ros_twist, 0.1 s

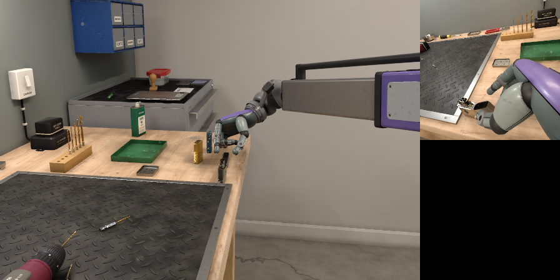R 18 -730 60, 57 52 -64, 67 -74 0, 15, tips 15 24 122, 15 71 123, 6 36 87, -8 31 78, -19 32 71. Camera 616 25 368, -56 -78 -28, -81 59 0

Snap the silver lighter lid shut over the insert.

twist: {linear: {x: 0.001, y: -0.002, z: -0.033}, angular: {x: 0.02, y: -0.02, z: 0.08}}
gripper: {position: 0.015}
thumb: {thumb_x: 0.000, thumb_y: 0.000, thumb_z: 0.000}
index: {index_x: 0.000, index_y: 0.000, index_z: 0.000}
middle: {middle_x: 0.000, middle_y: 0.000, middle_z: 0.000}
ring: {ring_x: 0.000, ring_y: 0.000, ring_z: 0.000}
little: {little_x: 0.000, little_y: 0.000, little_z: 0.000}
